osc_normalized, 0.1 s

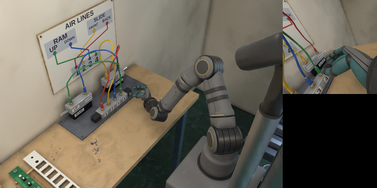R 564 -97 951, 95 17 -26, 19 -98 5, 29, tips 13 19 105, 18 60 106, 3 60 105. Base. Camera -116 695 1900, 46 -57 -68, -78 -62 0

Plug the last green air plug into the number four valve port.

[-0.044, -0.001, 0.028, 0.002, 0.040, -0.001, 0.28, 0.000, 0.000, 0.000, 0.000, 0.000, 0.000, 0.000, 0.000, 0.000, 0.000, 0.000, 0.000]
